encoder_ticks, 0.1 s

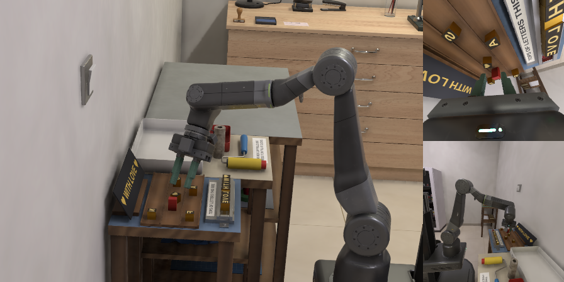R joints 13 24 76 33 74 -84, 561 -55 870, 25 48 -84, -89 46 0, 33. Torso joints 214. Base. Camera 453 1638 1711, 2 -92 -39, -100 -4 4
2200,2322,2914,2427,2886,1096,33,214,0,0,2048

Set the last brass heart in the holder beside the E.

2200,2335,2907,2428,2865,1116,33,214,0,0,2048
